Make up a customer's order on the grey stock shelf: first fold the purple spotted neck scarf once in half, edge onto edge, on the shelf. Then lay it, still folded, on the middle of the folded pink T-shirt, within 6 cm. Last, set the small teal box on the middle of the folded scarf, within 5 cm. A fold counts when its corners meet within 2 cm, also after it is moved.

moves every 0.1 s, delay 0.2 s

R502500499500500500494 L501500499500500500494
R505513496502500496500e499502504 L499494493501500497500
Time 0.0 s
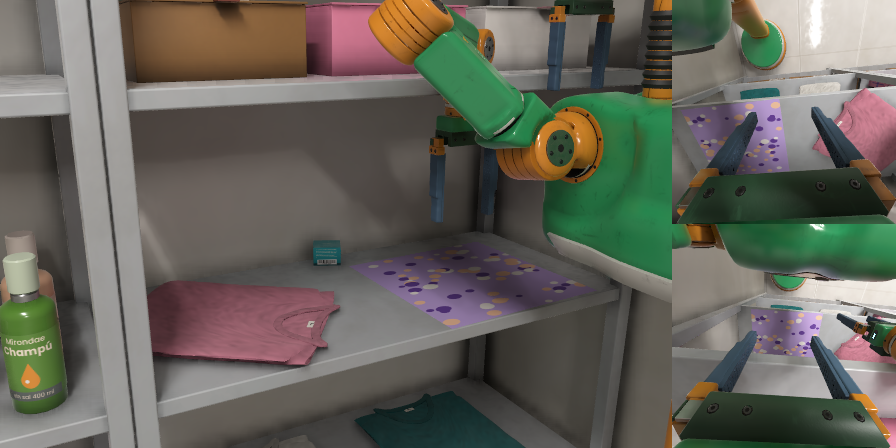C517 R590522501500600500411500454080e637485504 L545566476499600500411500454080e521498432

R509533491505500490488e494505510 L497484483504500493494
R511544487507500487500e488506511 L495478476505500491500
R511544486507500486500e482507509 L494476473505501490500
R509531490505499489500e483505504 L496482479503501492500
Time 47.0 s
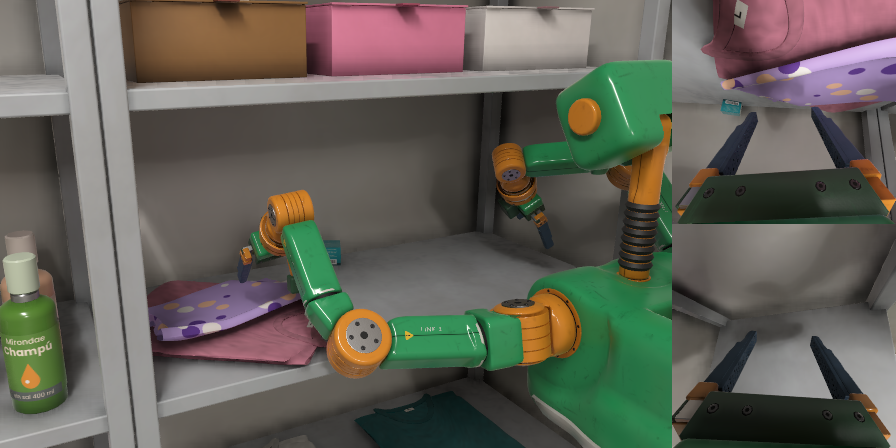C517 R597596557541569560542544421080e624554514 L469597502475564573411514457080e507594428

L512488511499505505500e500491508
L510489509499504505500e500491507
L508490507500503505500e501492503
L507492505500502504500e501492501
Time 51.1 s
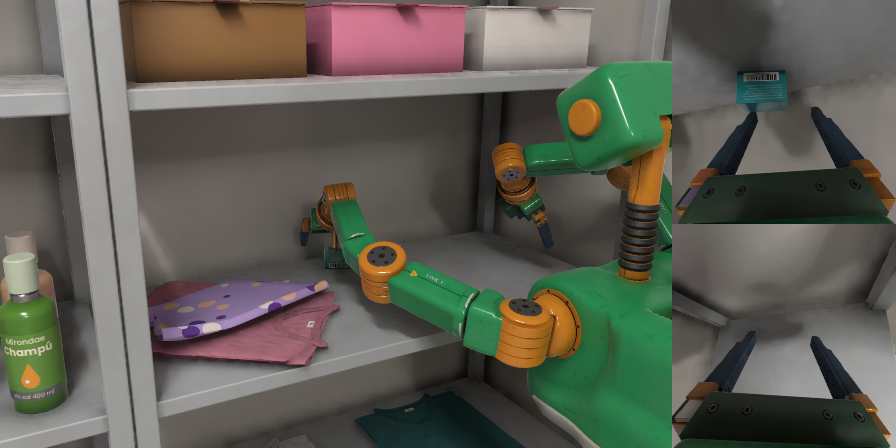C517 R597596557541569560542544421080e624554514 L490606566485559579402501481080e517587473

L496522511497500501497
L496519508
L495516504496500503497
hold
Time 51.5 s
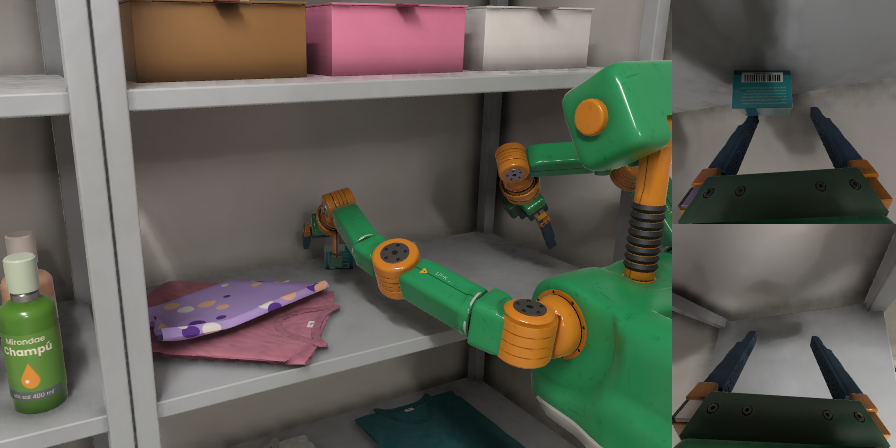C517 R598596557541569560542544421080e623555515 L491609569487558581402503482077e522588479

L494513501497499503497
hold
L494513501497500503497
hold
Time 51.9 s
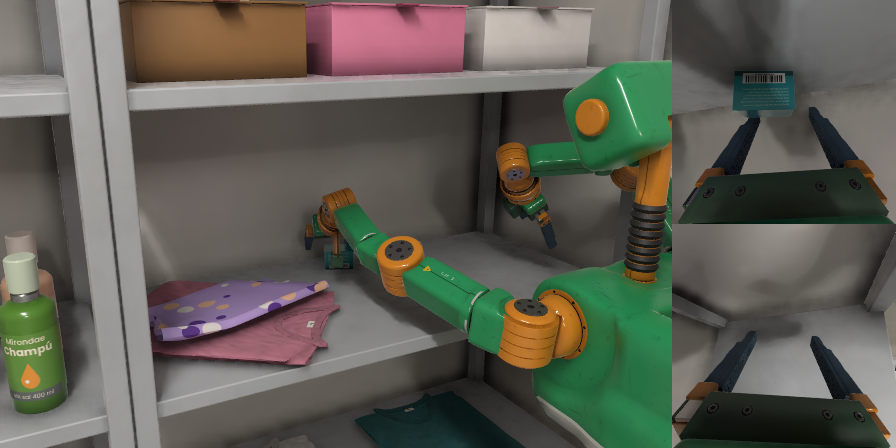C517 R598596557541569560542544421080e623555515 L491609570487558580402503481073e523587480

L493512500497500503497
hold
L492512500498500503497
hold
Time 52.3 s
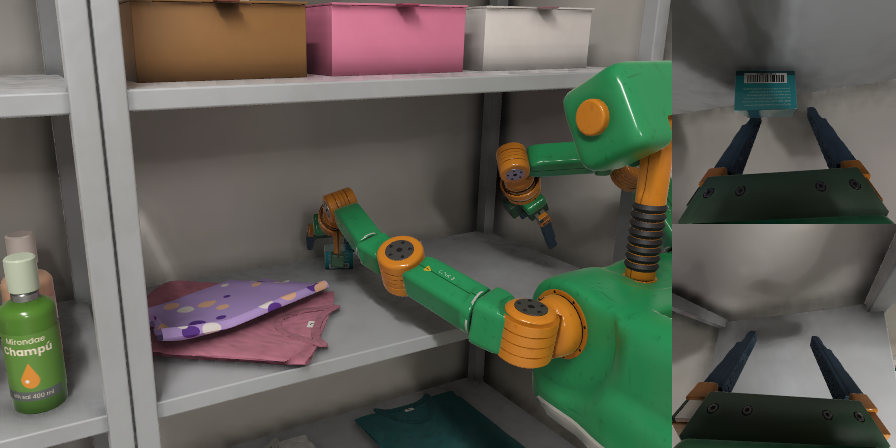C517 R598596557541569560542544421080e623555515 L491609570487559580402503482068e523587480

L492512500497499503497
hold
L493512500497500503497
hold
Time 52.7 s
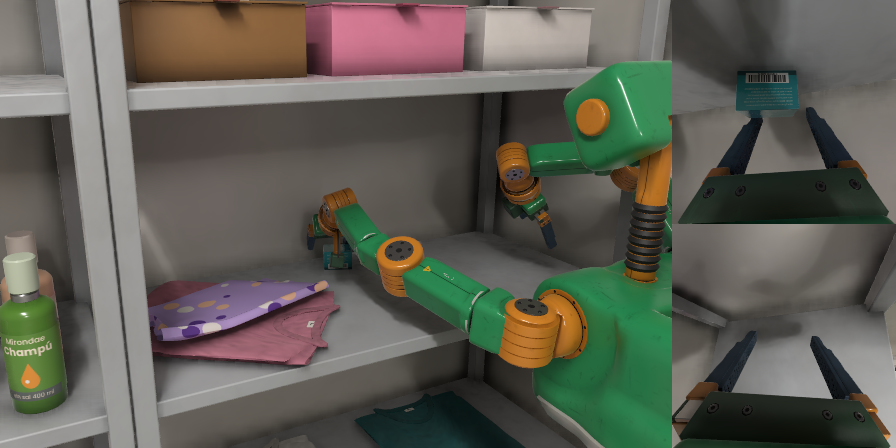C517 R598596557541569560542544421080e623555514 L491609570487559580402503481065e523587480

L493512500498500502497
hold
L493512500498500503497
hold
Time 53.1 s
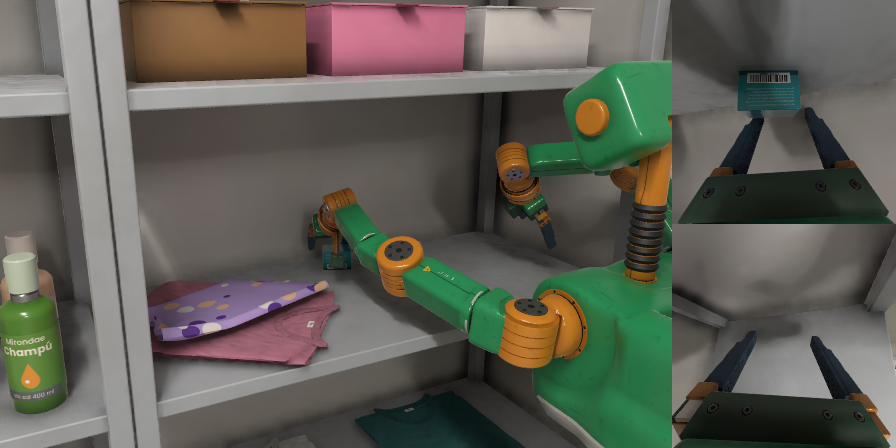C517 R598596557541569560542544421080e623555514 L491609570487558580402503482061e523587480

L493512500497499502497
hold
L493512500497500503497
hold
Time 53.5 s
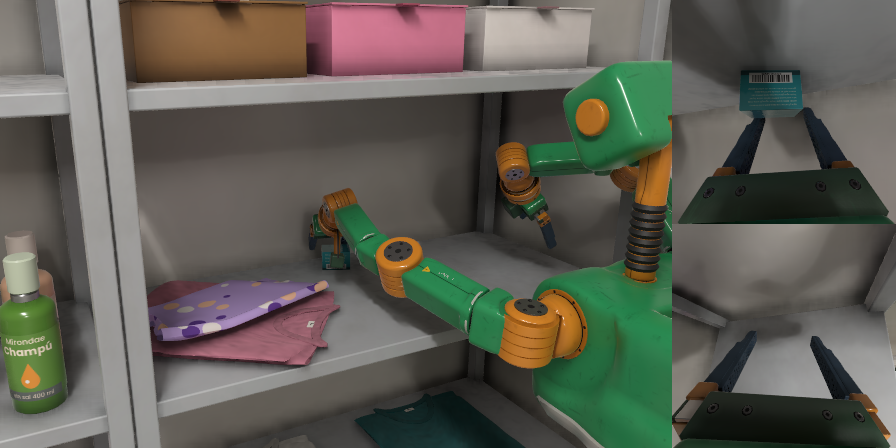C517 R598596557541569560542544421080e623555514 L491609570486559580402503481057e523588480

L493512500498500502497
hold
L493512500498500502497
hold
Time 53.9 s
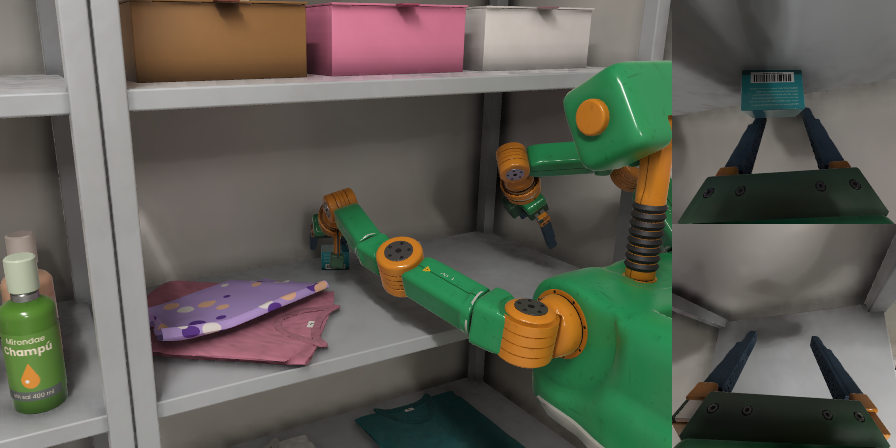C517 R598596557541569560542544421080e623555514 L491609570487558580402502482053e523587480

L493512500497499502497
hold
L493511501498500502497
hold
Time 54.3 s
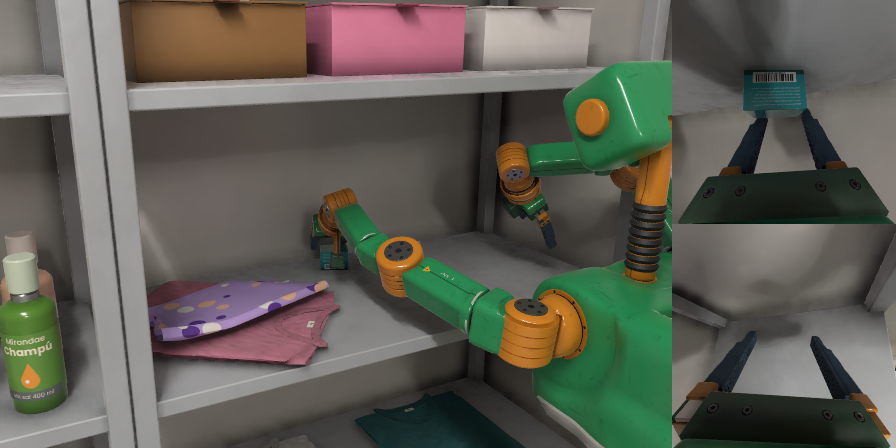C517 R598596557541569560542544421080e623555514 L491609570486559580402502481049e523587480

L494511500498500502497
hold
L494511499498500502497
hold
